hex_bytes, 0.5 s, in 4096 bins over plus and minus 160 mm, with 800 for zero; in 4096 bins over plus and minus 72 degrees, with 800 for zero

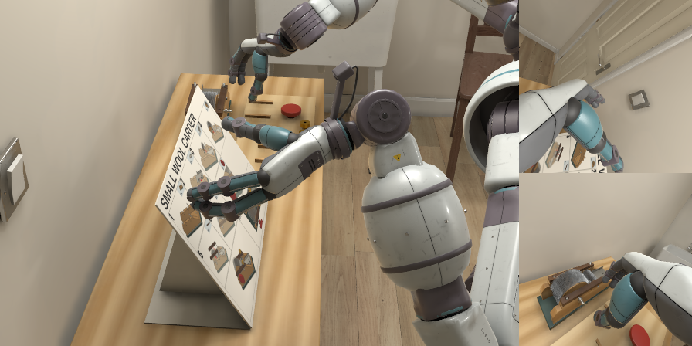R -34 800 1606, -28 96 -3, -46 -11 88, 66, tips 22 17 153, 34 104 154, 9 102 154. L -64 570 899, -92 15 37, 30 -36 89, 119, tips 21 13 152, 30 -130 154, 6 -130 154. Base. Camera 923, 0 55 83, 100 0 0

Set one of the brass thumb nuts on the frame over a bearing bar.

6016B68268697A9625B107FF85F80180275580080077C801800800800800800800000800800800800800800800800800800800800
